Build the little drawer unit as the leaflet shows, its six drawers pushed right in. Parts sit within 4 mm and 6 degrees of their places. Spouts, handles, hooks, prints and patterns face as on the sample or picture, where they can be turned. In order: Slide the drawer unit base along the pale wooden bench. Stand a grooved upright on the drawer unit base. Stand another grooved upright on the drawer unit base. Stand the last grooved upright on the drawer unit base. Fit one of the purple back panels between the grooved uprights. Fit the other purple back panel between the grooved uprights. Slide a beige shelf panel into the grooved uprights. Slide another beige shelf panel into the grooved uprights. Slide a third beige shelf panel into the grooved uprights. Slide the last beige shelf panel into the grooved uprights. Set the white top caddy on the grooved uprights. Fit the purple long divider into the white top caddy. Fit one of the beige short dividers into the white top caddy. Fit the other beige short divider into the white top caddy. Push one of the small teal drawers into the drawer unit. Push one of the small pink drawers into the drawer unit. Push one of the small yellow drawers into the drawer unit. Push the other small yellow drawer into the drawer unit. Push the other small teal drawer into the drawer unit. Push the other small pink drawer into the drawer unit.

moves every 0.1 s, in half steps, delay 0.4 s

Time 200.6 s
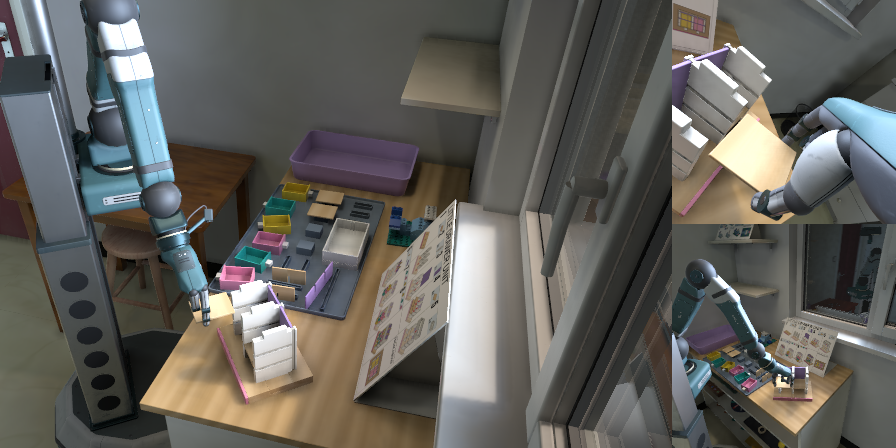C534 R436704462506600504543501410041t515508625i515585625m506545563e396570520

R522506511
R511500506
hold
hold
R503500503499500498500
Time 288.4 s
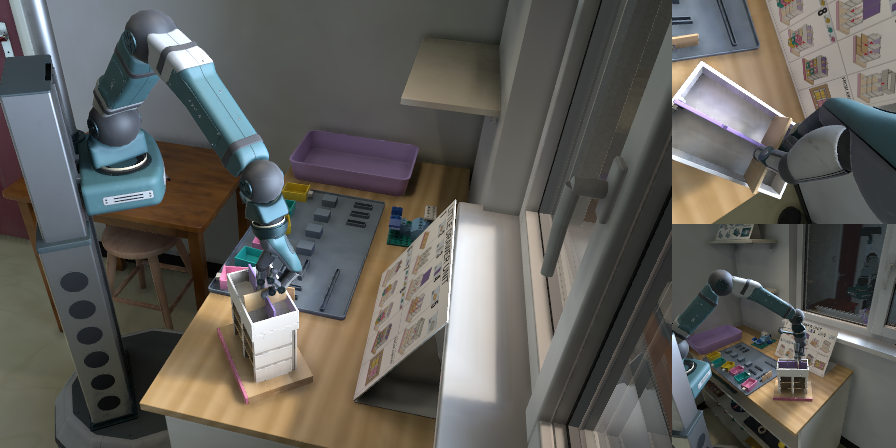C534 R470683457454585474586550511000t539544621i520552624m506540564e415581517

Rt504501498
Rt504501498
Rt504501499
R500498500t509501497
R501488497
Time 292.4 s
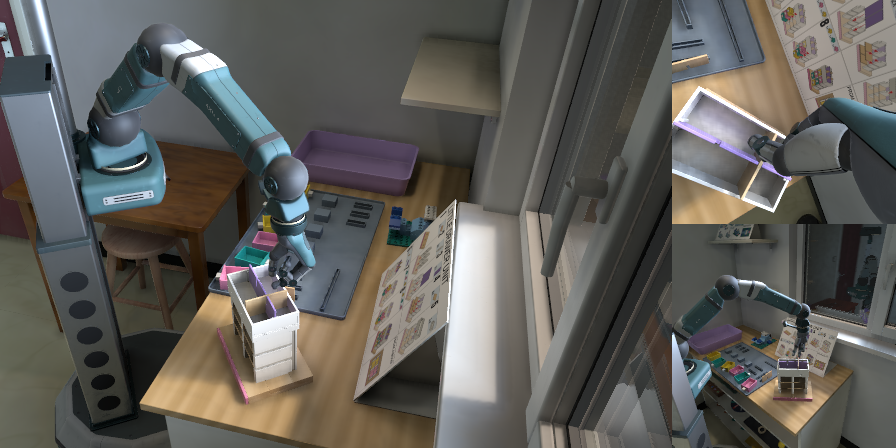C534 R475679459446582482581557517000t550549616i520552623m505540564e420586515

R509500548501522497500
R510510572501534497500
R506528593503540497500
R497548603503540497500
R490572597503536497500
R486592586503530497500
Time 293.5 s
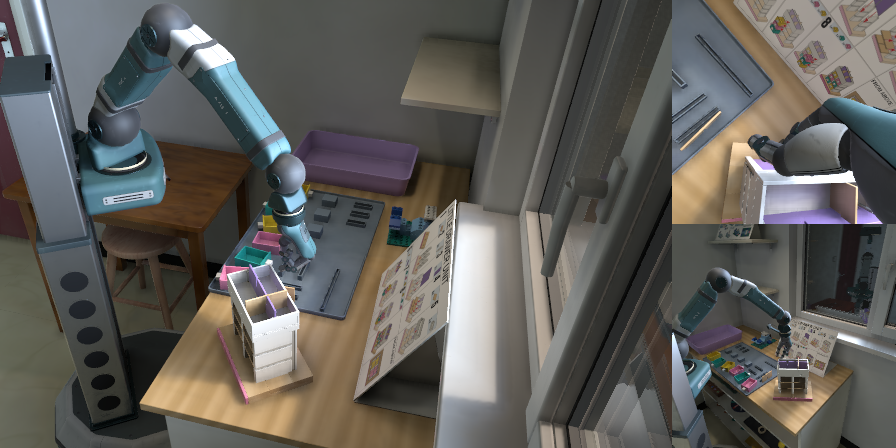C534 R475695490447584507583553483000t550549616i520552623m505540564e421580526

R490534528
R495516513500502500500
hold
hold
hold
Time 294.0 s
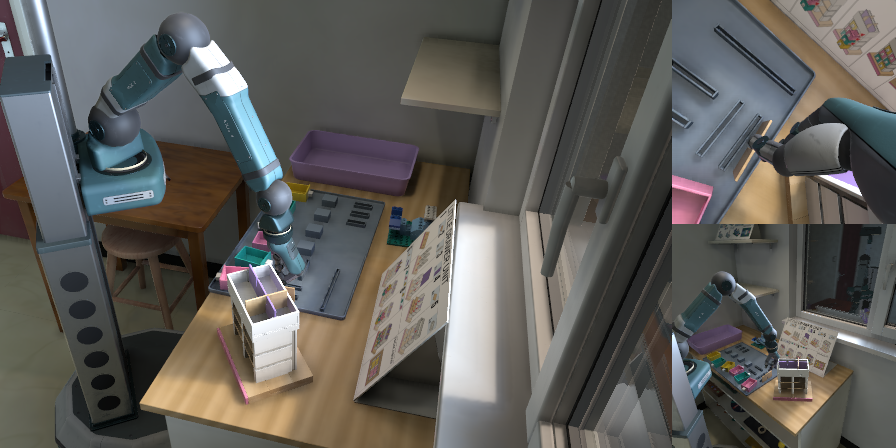C534 R470717507451585517580552470000t550549616i520552623m505540564e427584528

R502506499500502500500
R504516498
R504526498
R502532499
R498528501
R500520500
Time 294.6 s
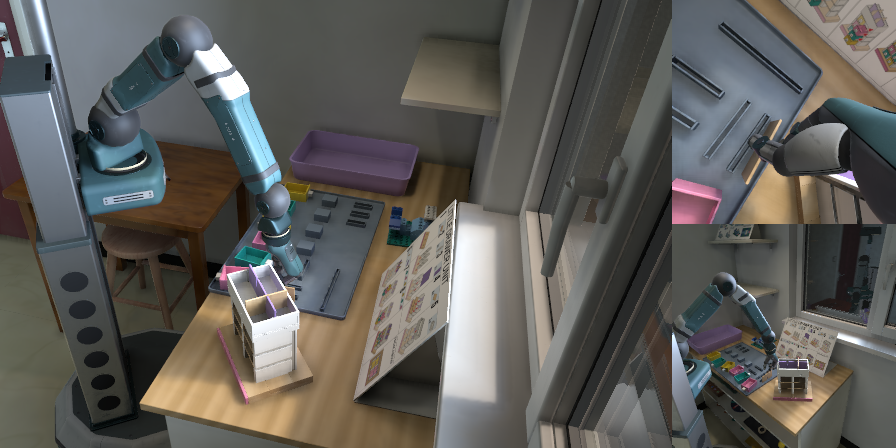C534 R469720509451585518580552469000t550549616i520552623m505540564e429586528

R500512500
hold
hold
hold
Rt485507499
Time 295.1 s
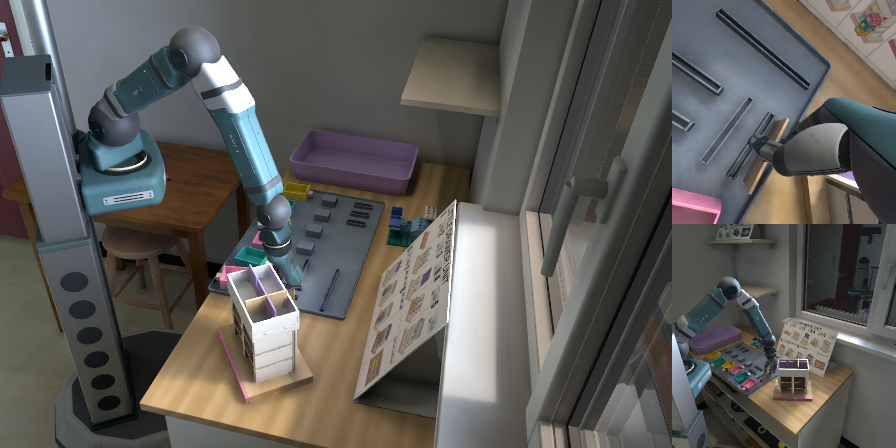C534 R470726509451585518579552469000t550549616i520552623m505540564e432590526

hold
Rt487506499
Rt489503500
Rt484505499
Rt485506499
Rt485506499
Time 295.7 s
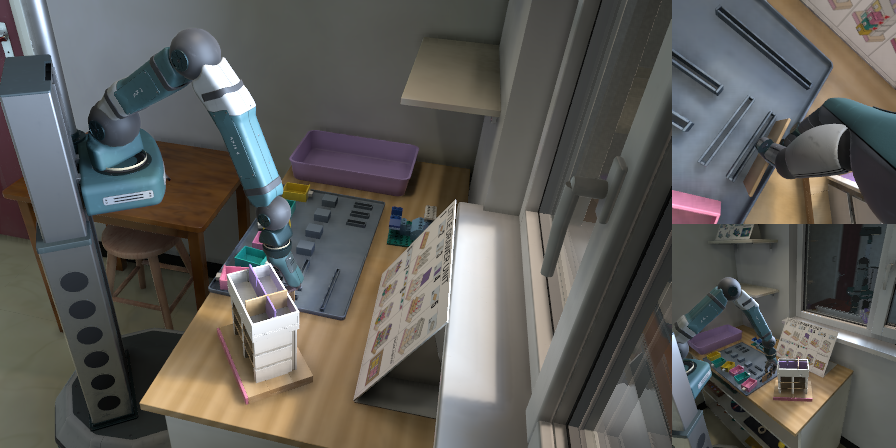C534 R470727509451585518579552469000t539554616i520552623m505540564e432591526

Rt485505499
Rt484504500
Rt484502500
hold
hold
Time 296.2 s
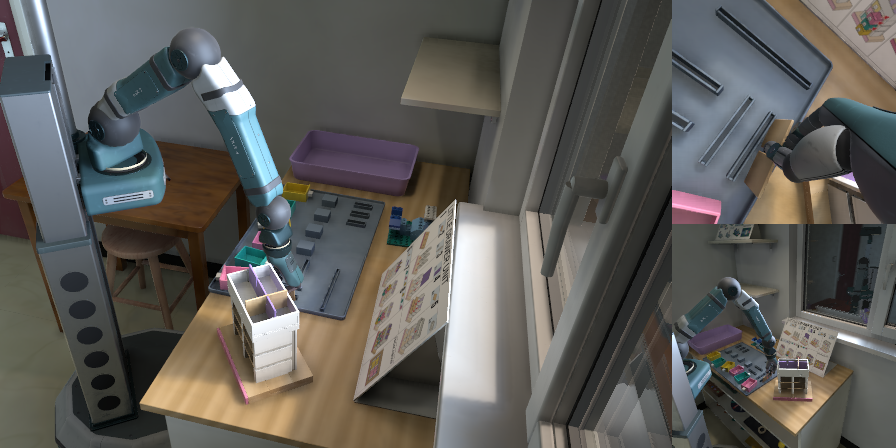C534 R470727509451585518579552469000t532556617i519555624m505540564e432590526

R499488498
R500468496
R499438487500496500500
R497412477497490499500
R495394467497486497500
R495384461495484498500
R496380458495482498500
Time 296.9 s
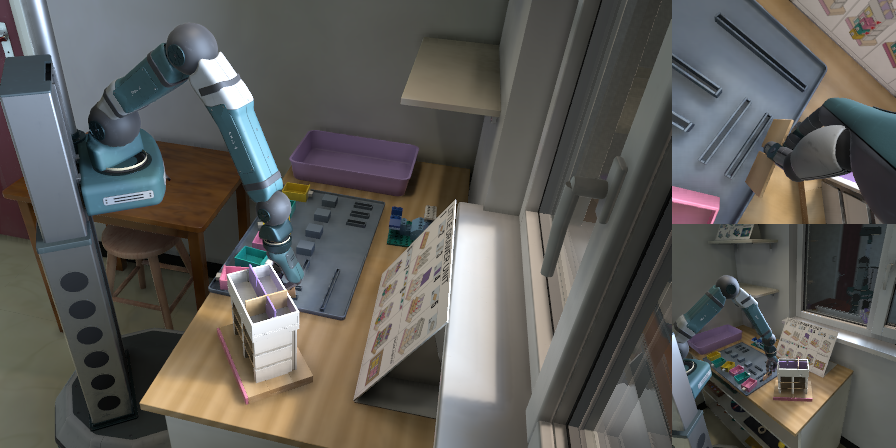C534 R470722508451585517580552469000t532556617i519556624m505540564e431588527

R497382456495482498500
R496396454496480500500
R495412450494480500500
R495440457493482499500
R495460463495484498500
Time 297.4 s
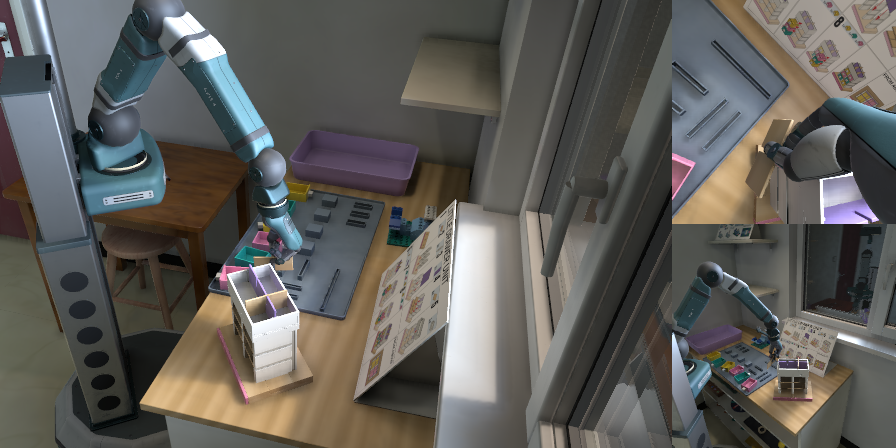C534 R469693498452587507585548478000t532556617i519556624m505540564e415574531

R494468453493480499500
R491472437489474500500
R491484426487468501500
R491498426487468501500
R493512447489476500500
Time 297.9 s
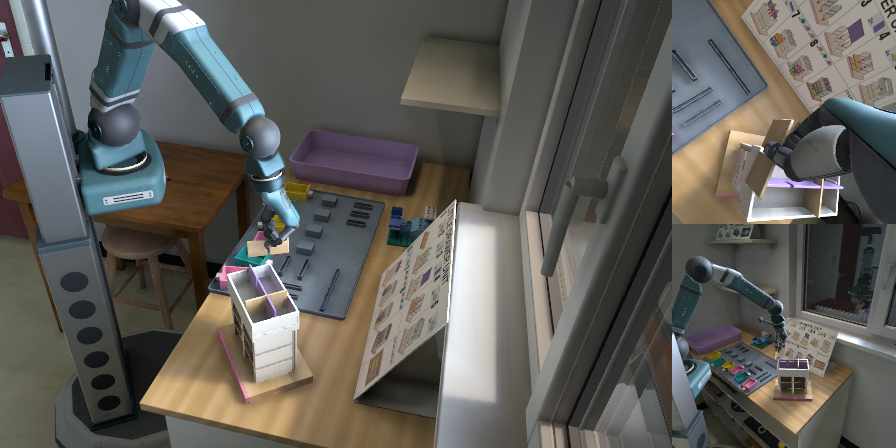C534 R468675487453588493588546490000t532556617i519556624m505540564e406568534

R494516470493486499500
R495512489
R498504496
hold
hold
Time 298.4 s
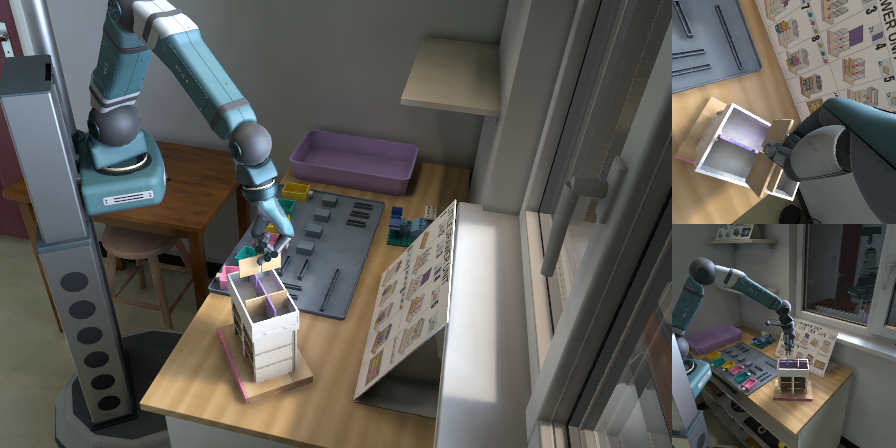C534 R466673470457586474588546507000t532556617i519556624m505540564e406570529

R497502503500502500500
R493506505502504499500
R493508505502504499500
R493508505502504499500
hold
hold
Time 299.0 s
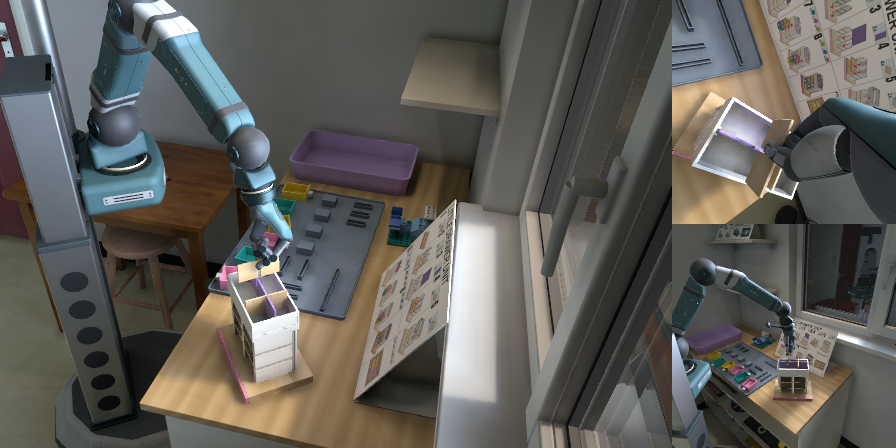C534 R466674469457586473588546508000t532556617i519556624m505540564e406570528

R501500502
hold
hold
hold
R498504501
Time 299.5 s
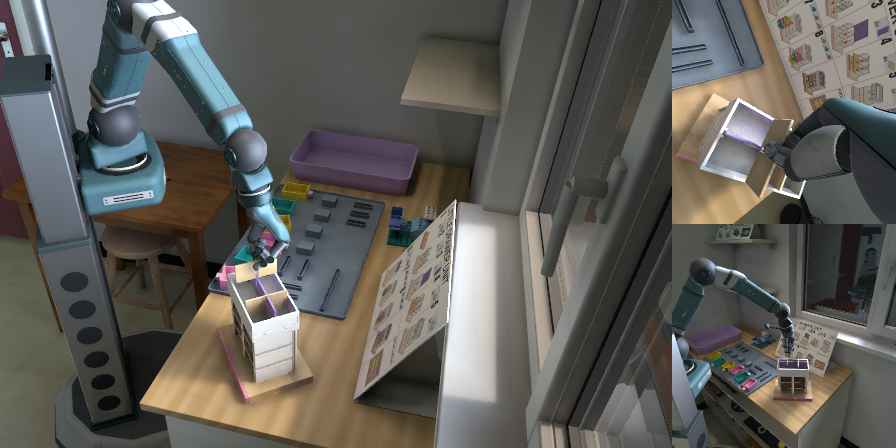C534 R464676470457587475589546505000t532556617i519556624m505540564e406570528

R498508501
R499512498
R499514498
R500514500
R501510502
hold
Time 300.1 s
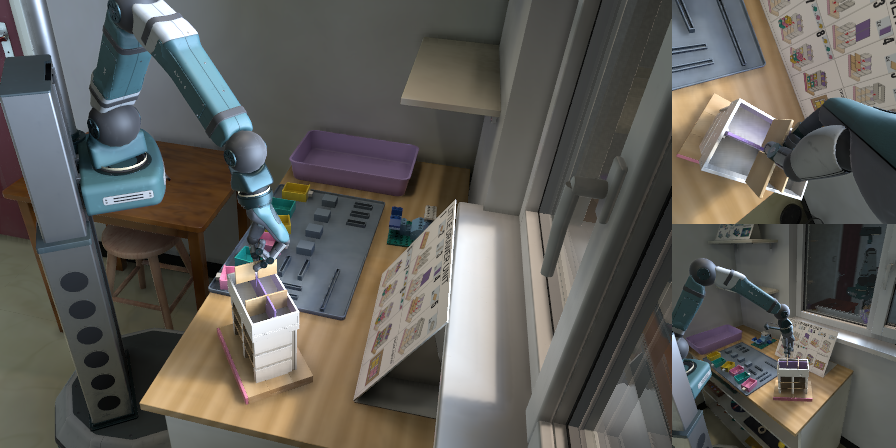C534 R464677470457587475589546506000t532556617i519556624m505540564e406570528

hold
hold
R500506500
R500510500
R498514501
R497516499
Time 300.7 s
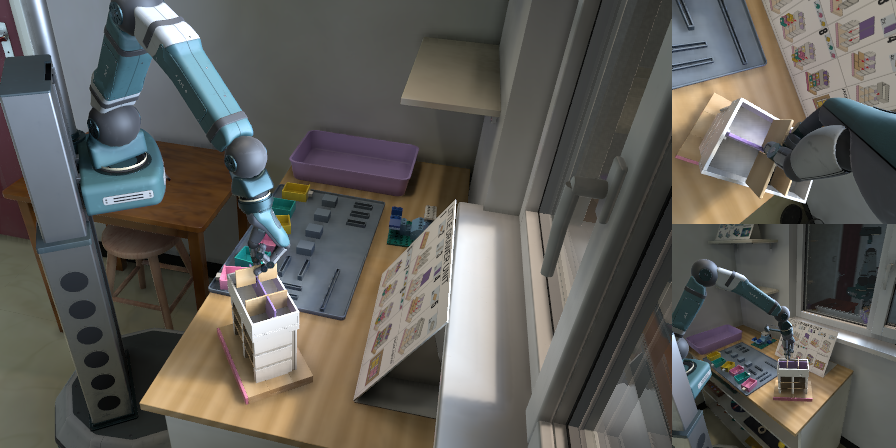C534 R464679470457587475589546505000t532556617i519556624m505540564e407571527

R497516499
R497512499
R497508499
hold
hold
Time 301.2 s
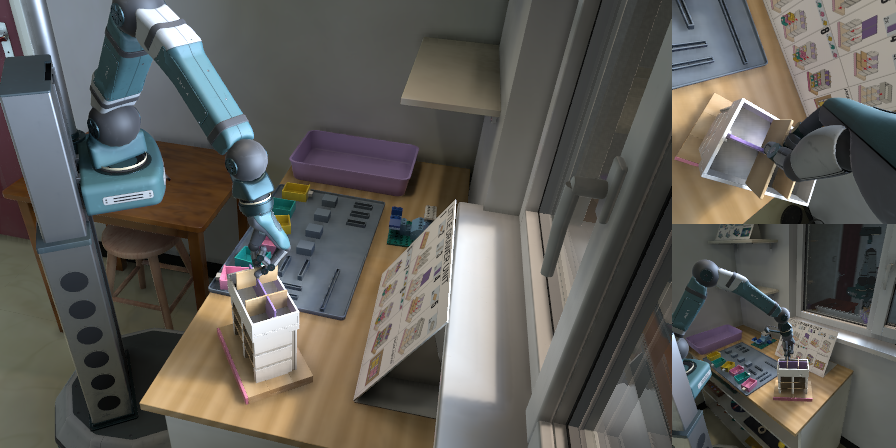C534 R465681470457587474589546505000t532556618i519556624m505540564e408572527

R498502496
R498500496t491501500i501498499
hold
hold
hold
Rt503493503i500499500
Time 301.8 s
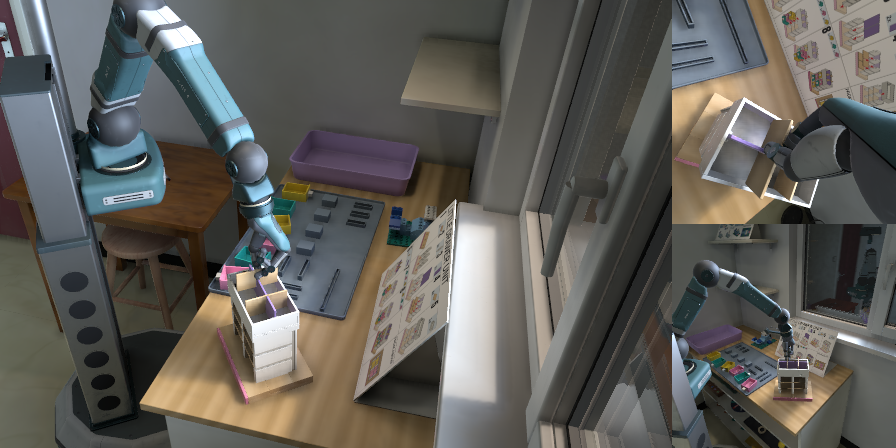C534 R465682470457587475589546505000t532556618i519556624m505540564e408572527

Rt503489505i500499500
Rt503489504i500501500
Rt503490503i500501500
Rt504500499i500501500
Rt504504498i500499500
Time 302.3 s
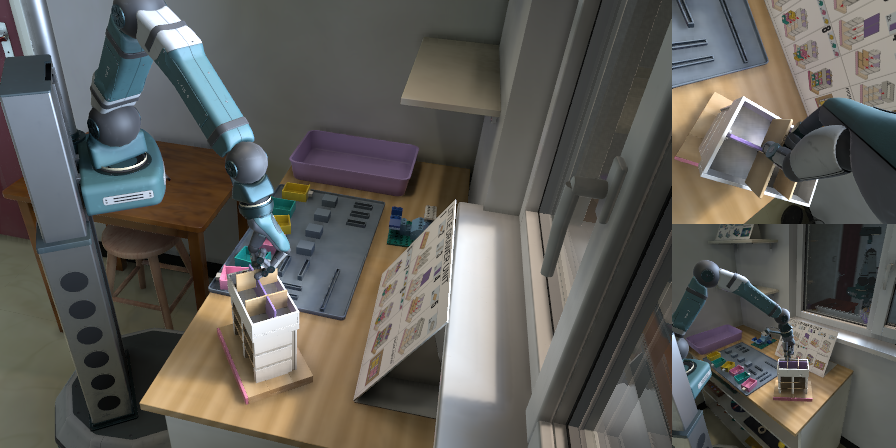C534 R464682470457587475589546505000t534553619i519556624m505540564e408572526

Rt504506497i500499500
Rt504504498
Rt504503498
Rt504502499
Rt504501499
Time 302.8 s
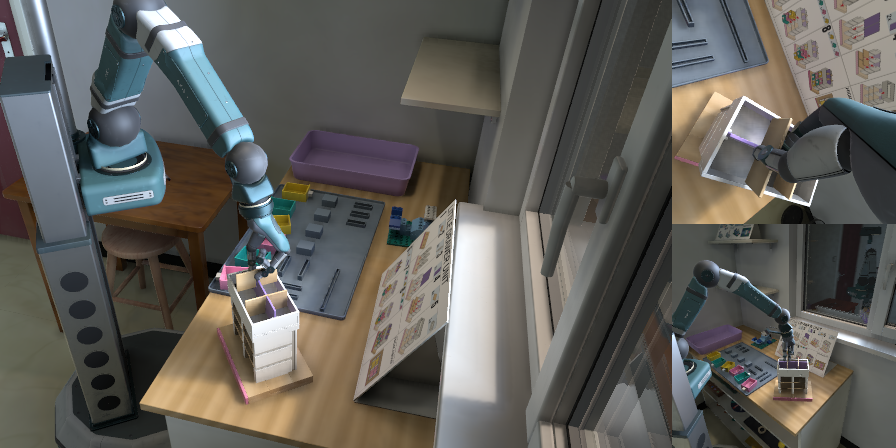C534 R464682470457587475589546505000t540547620i519557624m505540564e408572526

Rt504500499
R500498500t508500497
R499488498t508500497
R498476496501500502500t507501497
R495474498503492507500
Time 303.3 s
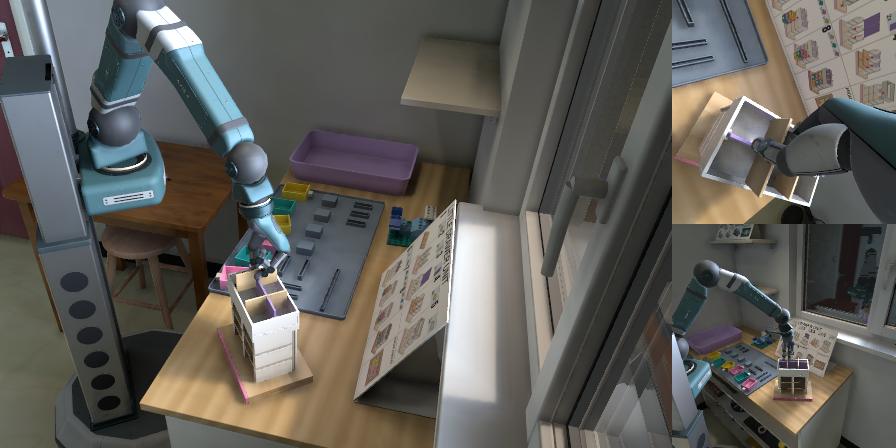C534 R464682470457587475589546505000t546550618i519557624m505540564e408572526

R490480498508480514500
R482492499514466524500t499499501
R474506500521456530500t497499501
R473510503524454531500t496499502
R477512501523460525500t496499501
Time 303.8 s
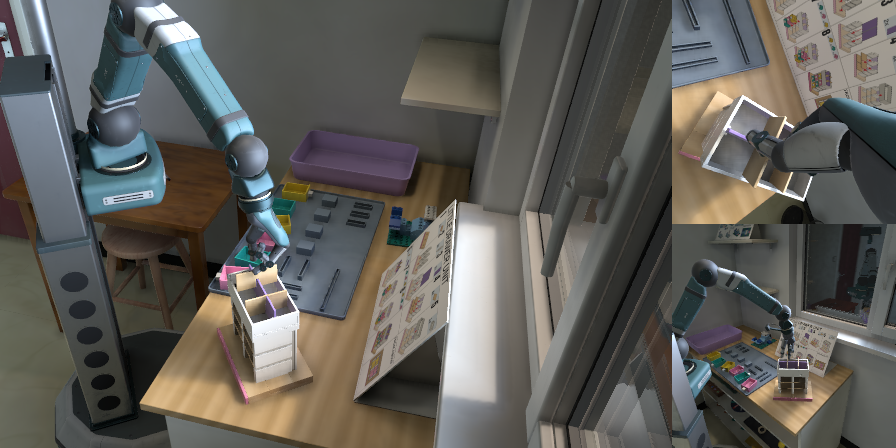C534 R464678469455585474587549510000t556551614i519556624m505540564e407571527

R486516502515474515500t498499501
R492522501507490506500
R498524501
R500524500501500502500i500503501
R500526500
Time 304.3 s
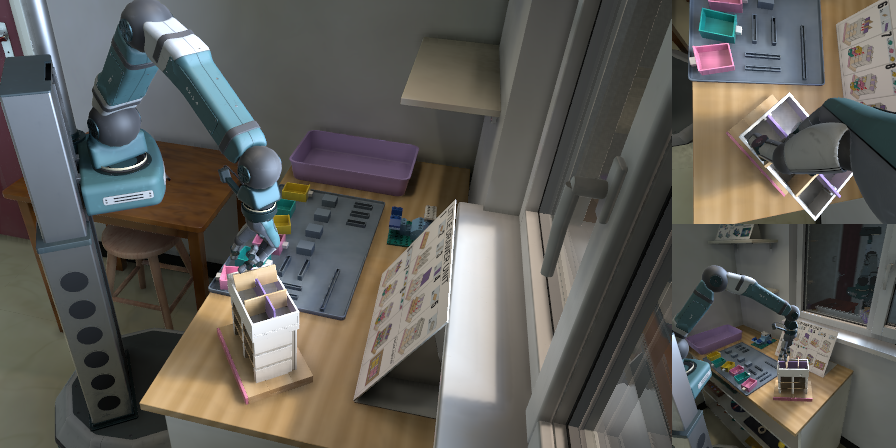C534 R457679469446579470562561548000t551550616i519555624m505540564e412577521

R500532500m500502502
R501536502m500503504
R502540504m500503505
R500546504m500502505
R500548504m500502505
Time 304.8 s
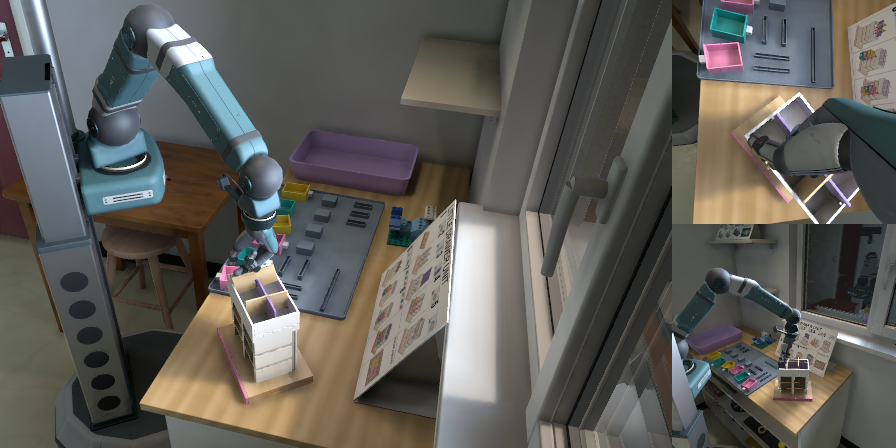C534 R456682469446578470560561551000t551549616i519545619m505538560e414579519

R503528503m500502505
Rm500502505
Rm500502505
Rm500502505
R498514501m500503505
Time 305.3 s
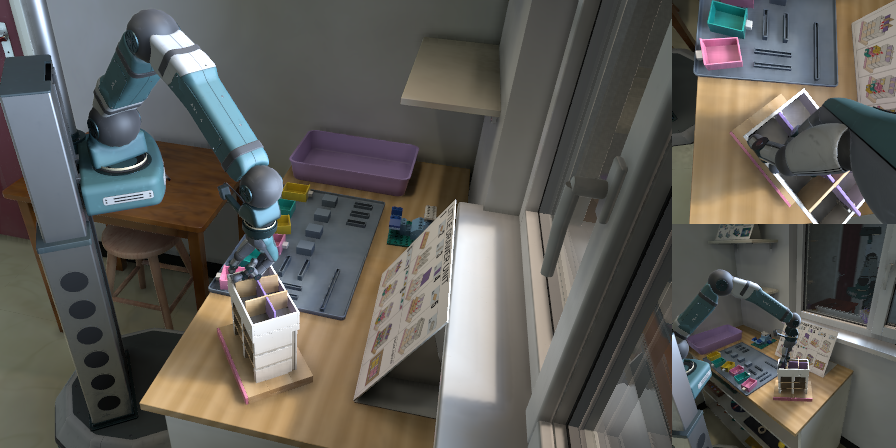C534 R457687469445578470560561551000t551549616i520540616m505540562e416581518

R500500500m500503504
R503486501500502500500m500503503
R512474504497512497500m500502500
R526466506491522495500m500499497
R546472507486538488500m500498497
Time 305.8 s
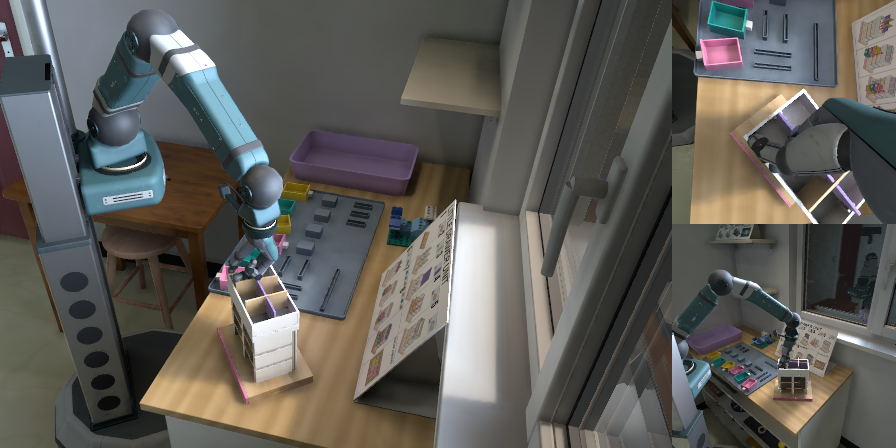C534 R457687470445578470560561551000t551549616i520542617m506540565e416581518

R557484507485548485500
R547492504488542486500m500499499
R531496502491528489500t499500500
R515498500495514493500
hold
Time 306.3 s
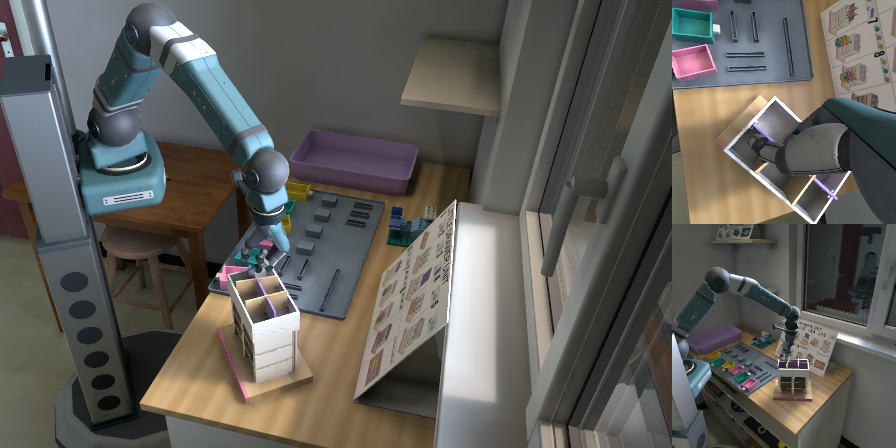C534 R464680471444580476573561533000t551549616i519555623m506541565e415578521

R500500500
hold
R500500500
R507506495
R512510488497498497500
R514516486
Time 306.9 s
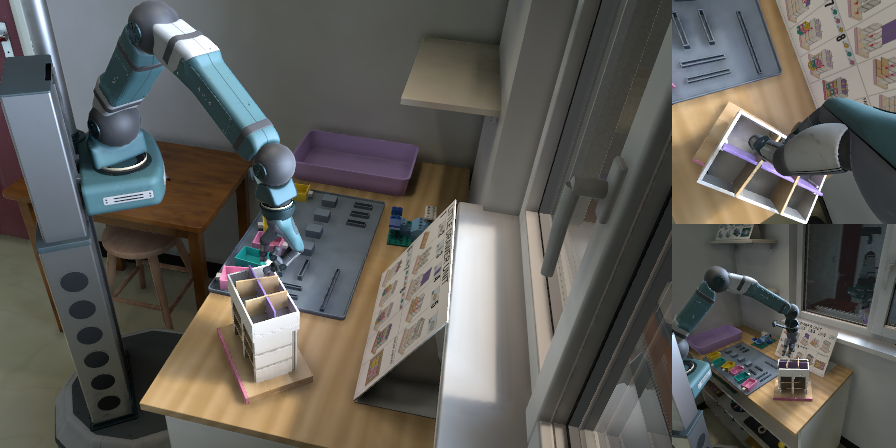C534 R469680471446582482581557516000t550550616i519555623m506541564e415578523

R511520489497498497500
R508516494
hold
hold
hold
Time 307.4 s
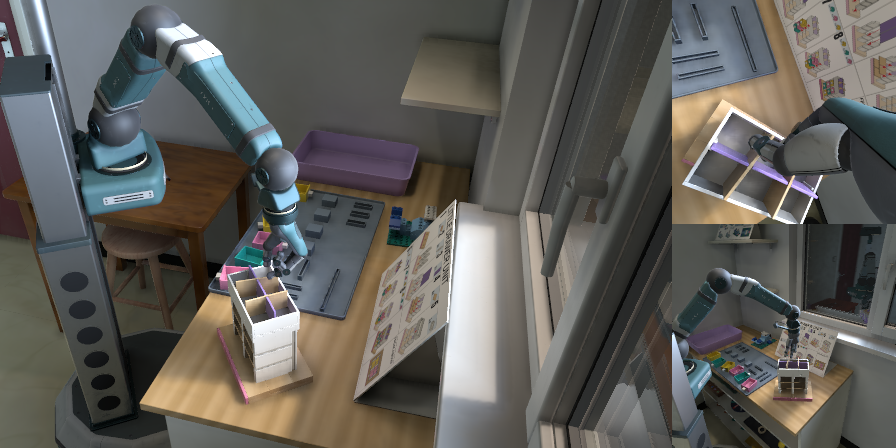C534 R472682469447583480582556516000t550550616i519555623m506541564e417579521

R500508500
R500516500
R498520501
R497518503
R496512506
R497504508
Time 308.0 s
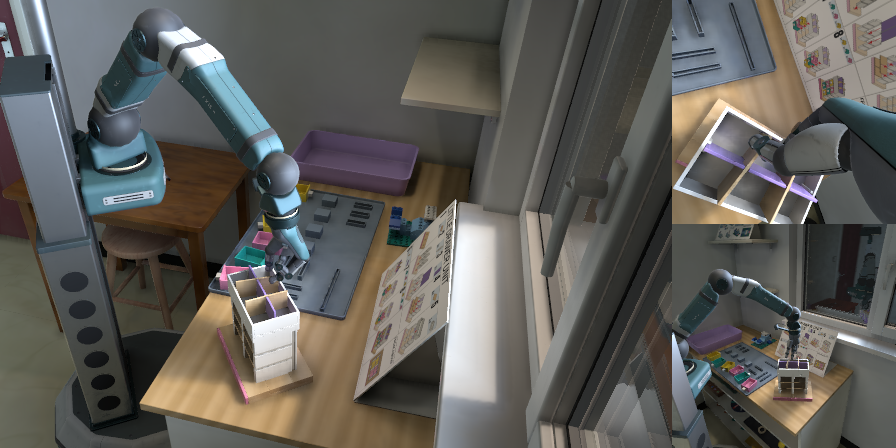C534 R473684469448583480582555516000t550550616i519555623m506541564e418581521

R497500508
R497500508
R497500508500498500500
R498500505
hold
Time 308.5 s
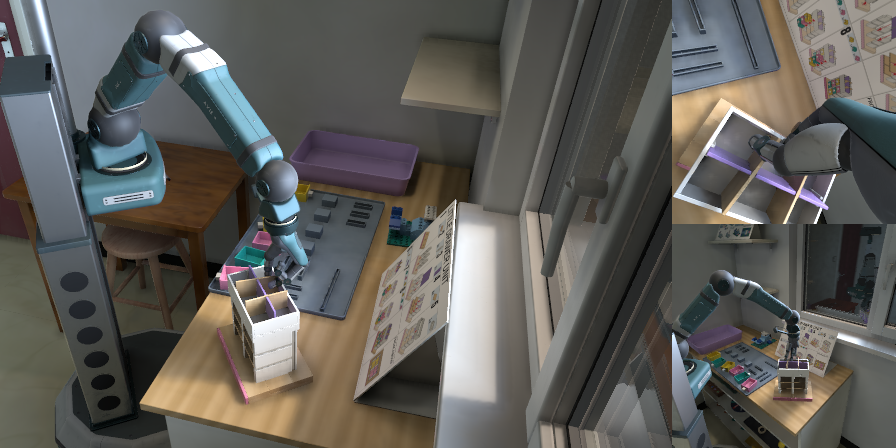C534 R472688470448583480582555516000t550550616i519555623m506541564e418581520

hold
R502500495
R506500489500502500500
hold
R499500498
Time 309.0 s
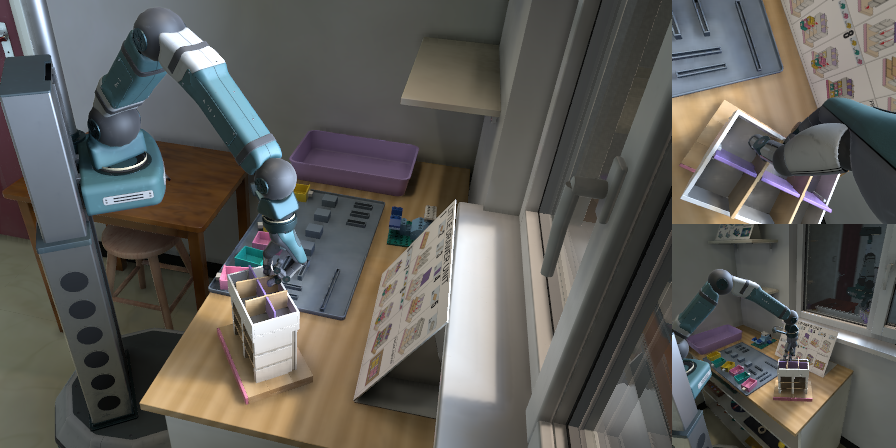C534 R471688471448583479582555517000t550550616i519555623m506541564e418580521

R496498506
R497498508
R497500508500498500500
hold
R499500503
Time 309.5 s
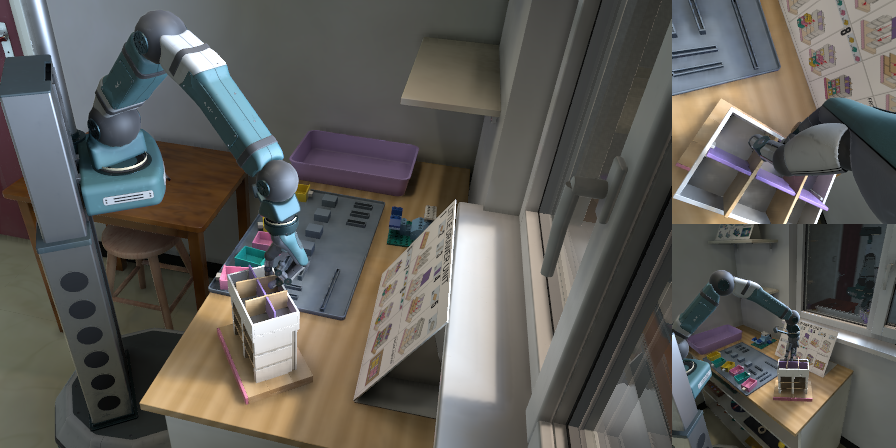C534 R472688470448583480582555516000t550550616i519555623m506541564e418581520

hold
hold
R503500492
R505500487500502500500
R503500492
